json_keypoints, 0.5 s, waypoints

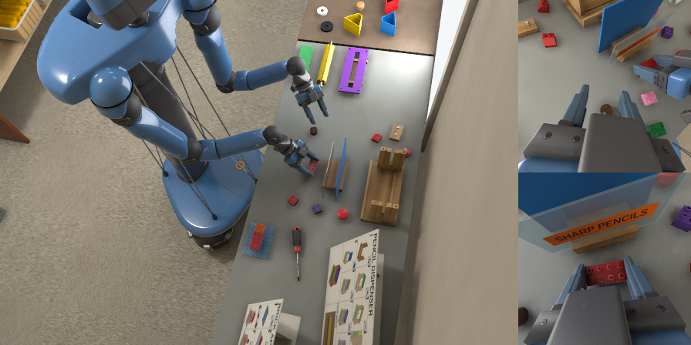R 562 122 29, 66 15 -73, 23 -97 0, 62. L 493 284 117, 62 -28 -73, -41 -91 0, 50. Base. Camera 1080 -596 1779, -35 30 -89, 81 57 -13
{"right": {"points": [481.9, 104.1, 117.0, 552.3, 162.5, 29.1, 570.9, 82.2, 29.3]}, "left": {"points": [418.9, 318.0, 204.6, 478.9, 252.0, 116.9, 507.8, 316.3, 116.7]}, "base": [0.0, 0.0, 0.000]}

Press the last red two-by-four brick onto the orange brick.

{"right": {"points": [514.6, 18.7, 161.4, 584.8, 74.2, 73.5, 603.0, 3.6, 73.7]}, "left": {"points": [418.8, 317.8, 204.7, 478.8, 251.8, 117.0, 507.7, 316.1, 116.8]}, "base": [-0.1, 0.0, 0.000]}
